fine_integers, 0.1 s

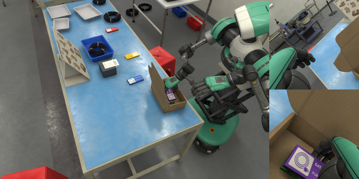R 543 6 805, -1 0 -100, 100 2 -1, 49, tips 15 12 124, 21 77 125, 5 77 125, -12 77 122, -27 73 109. L 516 241 1089, 22 -16 -96, -93 25 -26, 83, tips 15 3 124, 21 -96 126, 4 -96 125, -13 -96 122, -28 -97 106. Base. Camera 1021 710 1794, -20 -62 -76, -96 29 1
54305,646,80512,-21956,-22325,119,4932,1543,1245,12439,2100,7686,12537,459,7668,12514,-1248,7691,12160,-2749,7283,10928,51625,24070,108890,-18289,24177,-4044,8343,1476,252,12423,2119,-9579,12566,389,-9603,12535,-1264,-9641,12179,-2780,-9686,10620,0,0,0

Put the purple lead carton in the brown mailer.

54334,656,78271,-21979,-22330,50,3485,1543,2645,12339,2100,6986,12437,395,7087,12425,-1195,7560,12081,-2757,7349,10927,51590,24063,108926,-18285,24174,-4048,8357,1494,193,12428,2115,-9596,12564,399,-9645,12508,-1269,-9657,12178,-2781,-9712,10642,-18,11,2
